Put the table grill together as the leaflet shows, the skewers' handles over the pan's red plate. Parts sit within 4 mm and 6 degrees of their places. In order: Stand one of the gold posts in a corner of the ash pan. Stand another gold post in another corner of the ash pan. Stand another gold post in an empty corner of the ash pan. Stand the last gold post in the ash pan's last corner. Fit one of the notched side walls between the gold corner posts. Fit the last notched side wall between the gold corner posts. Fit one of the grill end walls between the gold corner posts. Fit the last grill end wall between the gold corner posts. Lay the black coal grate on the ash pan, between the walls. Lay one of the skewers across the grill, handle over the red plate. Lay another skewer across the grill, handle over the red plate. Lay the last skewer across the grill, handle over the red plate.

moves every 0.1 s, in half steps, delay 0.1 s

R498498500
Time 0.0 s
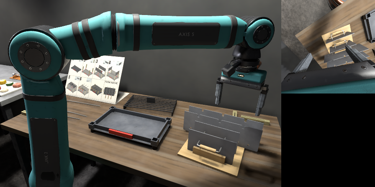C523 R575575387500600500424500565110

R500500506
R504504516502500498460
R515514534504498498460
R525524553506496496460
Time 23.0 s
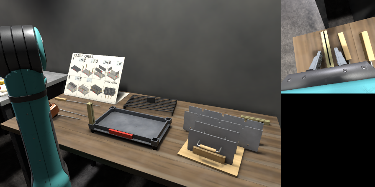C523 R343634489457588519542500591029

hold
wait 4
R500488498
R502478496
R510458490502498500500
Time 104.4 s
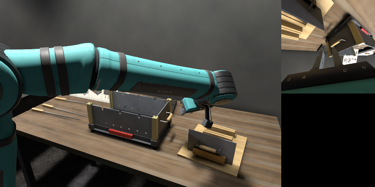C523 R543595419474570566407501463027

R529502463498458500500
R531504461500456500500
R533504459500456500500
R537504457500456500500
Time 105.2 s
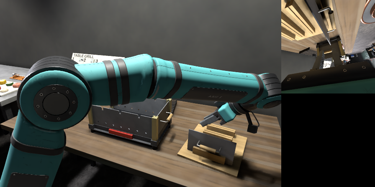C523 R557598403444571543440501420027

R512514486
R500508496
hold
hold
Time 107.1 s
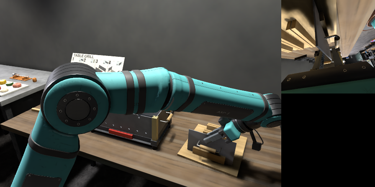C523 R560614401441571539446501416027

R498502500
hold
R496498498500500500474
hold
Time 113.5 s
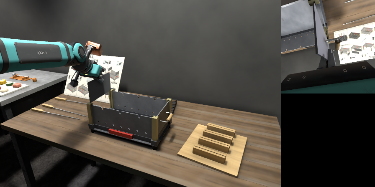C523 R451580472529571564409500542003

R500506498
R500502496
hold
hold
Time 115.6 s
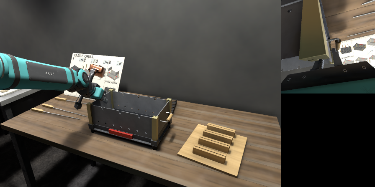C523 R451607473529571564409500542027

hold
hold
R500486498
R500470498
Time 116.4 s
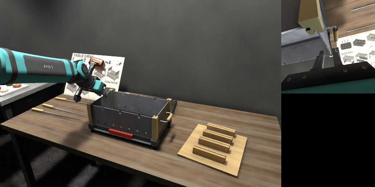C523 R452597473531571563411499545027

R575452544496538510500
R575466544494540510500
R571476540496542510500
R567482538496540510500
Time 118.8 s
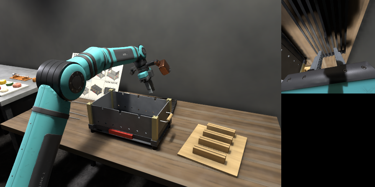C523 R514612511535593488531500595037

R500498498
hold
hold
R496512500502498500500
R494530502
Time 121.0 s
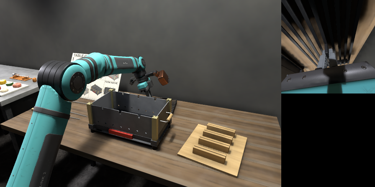C523 R513627512536593488530501595008

R494408482
R485380470502502498500
R481374462502504498500
R479374455502504500500
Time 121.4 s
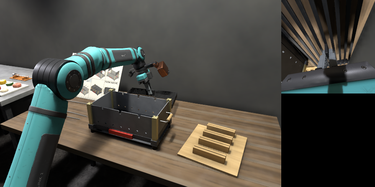C523 R512611508536593488531500595008

R479380451500504500500
R477384443500506500500
R472388437500506500500
R466400423500506500500
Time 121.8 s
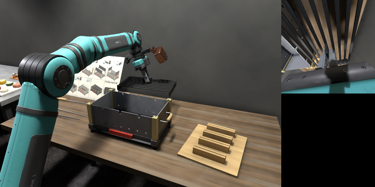C523 R507589499535593487535500594008

R460416411500506500500
R455444399500506498500
R451470389500506500500
R449494385500506500500
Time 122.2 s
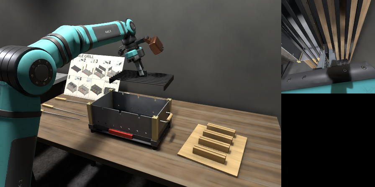C523 R500577482535593486538500592008

R449508385
R451520391500504500500
R455528397
R464530421
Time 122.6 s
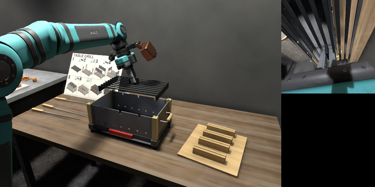C523 R490580461534593485541500591008

R475526447500502500500
R487514474
hold
hold
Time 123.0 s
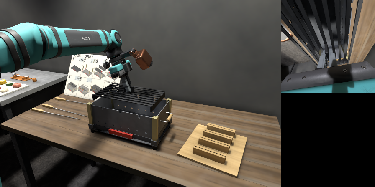C523 R486586452534593484542500591008

hold
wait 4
R500496498
R500502496
R500510496
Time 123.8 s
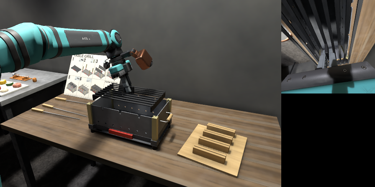C523 R486586452534593484542500591008

R500516496
R500530498
R500544498
R500558498
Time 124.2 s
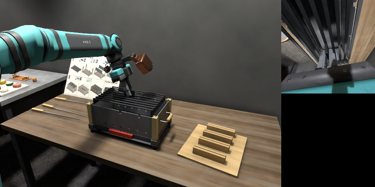C523 R487591452534593484542500591008

R498566496
R498570498
R498570498
R498564498
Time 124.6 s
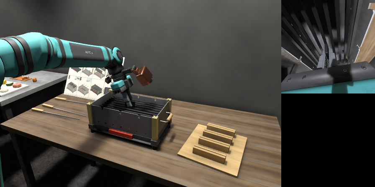C523 R487606452534593484542500591008

R498552496
R498538496
R498526498
R498518498
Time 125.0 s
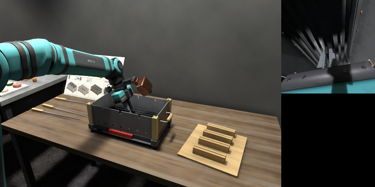C523 R487616452534593484542500591008

R500514498
R500512498
R500506498
R498500498
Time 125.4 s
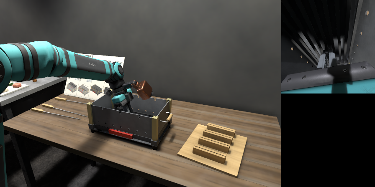C523 R487621452534593484542500591008

hold
hold
hold
R500498498500500500522
hold
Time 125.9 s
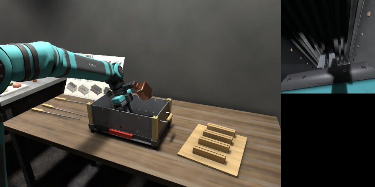C523 R486621452534593484542500591008

hold
hold
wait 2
R500484498
R500468498
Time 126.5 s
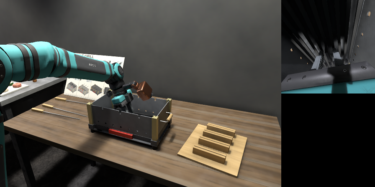C523 R486621452534593484542500591030

R500440498
R500420498
R494398500
R484388502
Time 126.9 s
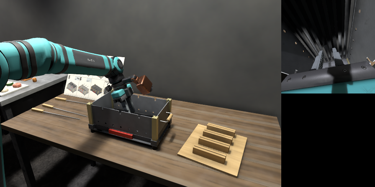C523 R487614452534593484542500591030

R458394511
R433412522500498502500
R409442530
R395466537500498502504
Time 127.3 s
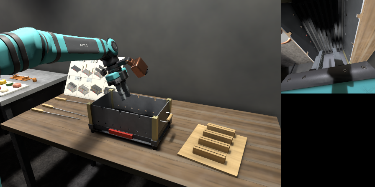C523 R480593454534593485542500591030

R387486537
R383494539502498502500
R383498539502498504500
R383500537
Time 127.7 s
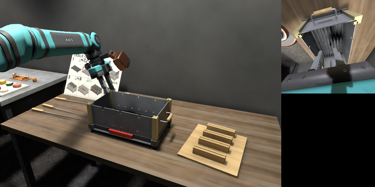C523 R459588462534593485541500591034

R385500537500498504500
R385500539
R385498539502496504500
R385500539
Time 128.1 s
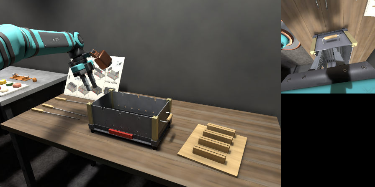C523 R437588469533593486539500592034

R385500537502498504500
R385502537500498504500
R385506537500498504500
R385510539502498504500
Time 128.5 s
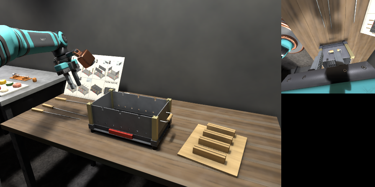C523 R415589477531594487538500593034

R385518537502498504500
R387524537502498504500
R391532537500498504500
R393538537502498504500
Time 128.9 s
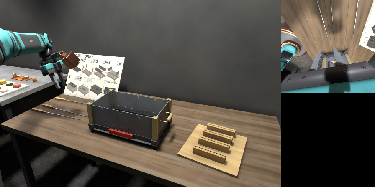C523 R396591484530595488537500593034

R395546535502498504500
R397552533
R401558533500498502500
R403564532500498502500
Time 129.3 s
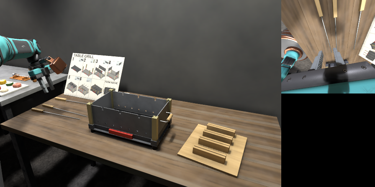C523 R373601492529595489535500594034

R405566530500498504500
R411562528502498504500
R433554522
R456546511
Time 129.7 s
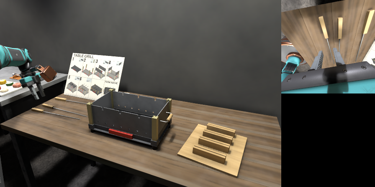C523 R355613498528596490534500594034

R480526505
R492510500
hold
hold
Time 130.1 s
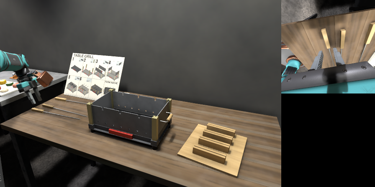C523 R349620500527596490534500594034

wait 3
R504512496
R506528494
R506548494
R504556496
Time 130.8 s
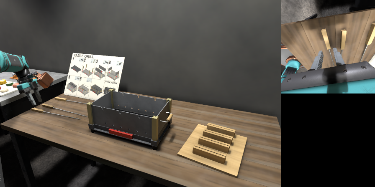C523 R349622500527596490534500594034

R502552496
R500536498
R500520498
R500510498
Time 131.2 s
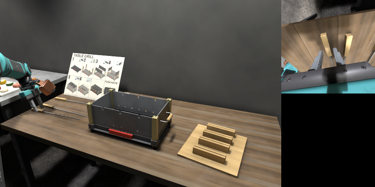C523 R350633500527596490534500594034

hold
R500500498
R500498498500500500466
hold
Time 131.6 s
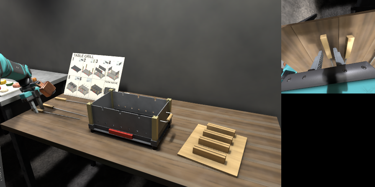C523 R350634500527596490534500594034

hold
hold
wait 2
R500482496
R504466496500498500500
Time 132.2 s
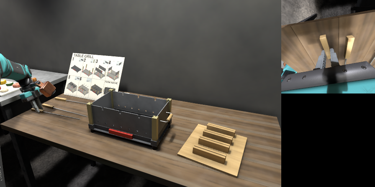C523 R350634500527596490534500594015

R516440490500496500500
R530420481500492500500
R545404469500486498500
R557400461500484498500
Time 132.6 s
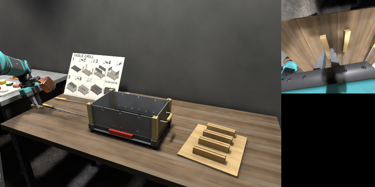C523 R352625498527596491531500595015

R565402456500480498500
R567404456500480500500
R567406456500478498500
R569406454500476498500
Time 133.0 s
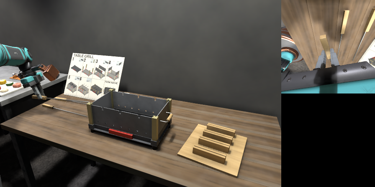C523 R364607491528596494519500598015

R569408454500474498500
R571408452502474498500
R575412452502472498500
R579416448500470498500
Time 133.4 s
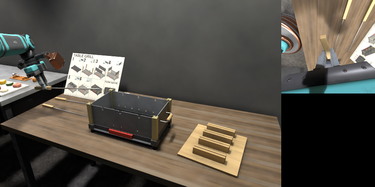C523 R375592484529596498505500600015

R585426446500470500500
R587436444500470500500
R593446440502470498500
R594454438502470498500
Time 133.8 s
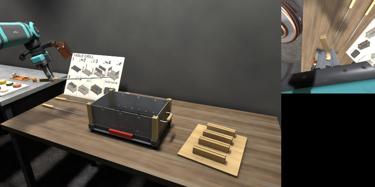C523 R393577473528596505483500599015

R598466433500468498500
R600476433500468498500
R600486433500468498500
R600492433502468498500
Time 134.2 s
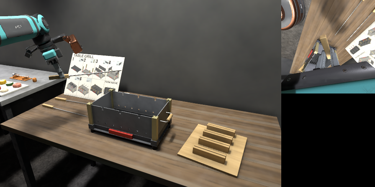C523 R411570461527596511462500593015

R600496433502468498500
R602500431502470498500
R600506431502470498500
R600510433500470498500
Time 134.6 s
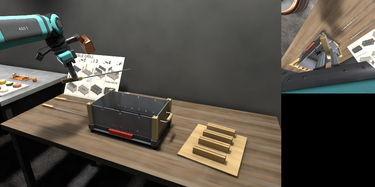C523 R430570449524596517444499583015

R598516433500470498500
R598520435500472498500
R596528434502474498500
R596532436502474496500
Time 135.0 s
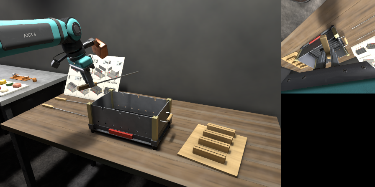C523 R449573437520596522428499570015

R594540436500474496500
R592544438500476498500
R590548438500478498500
R589550440500480498500
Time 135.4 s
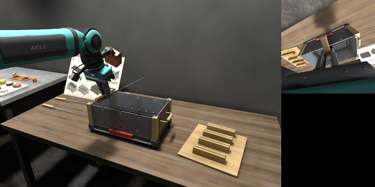C523 R467581425517595525417500556015

R589552440500482498500
R585550444500484498500
R567546454500488498500
R547538467500492498500
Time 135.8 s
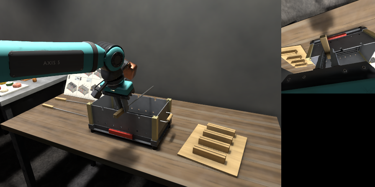C523 R484591414514595528411500545015

R524524481
hold
hold
hold
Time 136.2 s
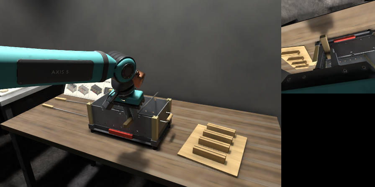C523 R491596409513595528409500542015

hold
hold
R498498500
hold
R498498500
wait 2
R500500500502500502500
R500504500
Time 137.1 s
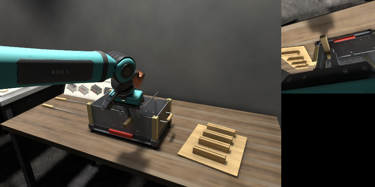C523 R490596410513595528409500542015

R500510500502500504500
R498516500502500504500
R498520500
R500522498
